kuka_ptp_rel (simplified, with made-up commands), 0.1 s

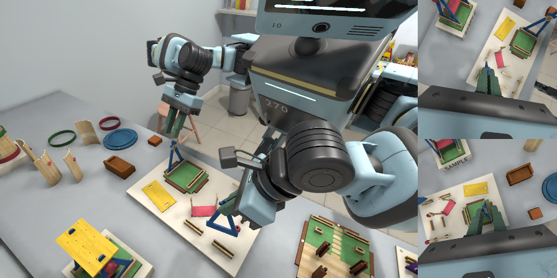R joints 127 45 -77 122 -108 94 73, 521 -173 970, 49 1 -87, 4 -100 1, 21. L joints 125 36 -78 91 -81 74 -12, 598 97 971, 19 -46 -87, -92 -39 0, 3. Torso joints 325. Base. Camera 784 217 1326, -57 -52 -64, -69 72 2

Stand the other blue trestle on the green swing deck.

R: PTP_REL {A1 0.30, A2 0.39, A3 0.02, A4 -0.70, A5 -0.15, A6 1.54, A7 2.19}
L: PTP_REL {A1 1.38, A2 -0.83, A3 -0.41, A4 1.31, A5 -1.66, A6 0.06, A7 6.31}
L: GRIP(0.5)
